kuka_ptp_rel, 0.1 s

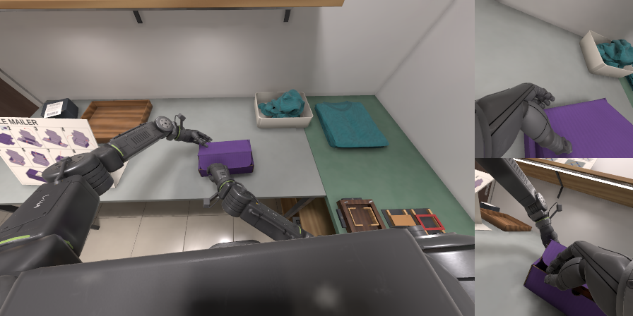R joints 1 13 -53 115 -29 -51 63, 409 72 104, 35 41 -84, 91 8 41, 2, tips 13 32 105, 18 46 105, 3 47 105, -10 45 101, -23 49 92. L joints 60 30 -82 56 120 -48 31, 581 82 90, -40 -81 -43, -80 9 59, 74, tips 10 3 104, 18 -83 105, 3 -83 105, -11 -84 103, -24 -84 88. Torso joints 805. Base. Head -6 57. Camera 122 -6 661, 53 -5 -84, -10 -100 0

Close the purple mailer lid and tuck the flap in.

R: PTP_REL {A1 -0.36, A2 -0.92, A3 1.08, A4 -2.69, A5 -5.07, A6 4.07, A7 2.53}
L: PTP_REL {A1 -0.03, A2 -0.03, A3 0.01, A4 -0.05, A5 0.01, A6 0.00, A7 -0.05}
L: GRIP(74.4)
L: SET_thumb({thumb_x 1.2, thumb_y 1.0, thumb_z -0.3})
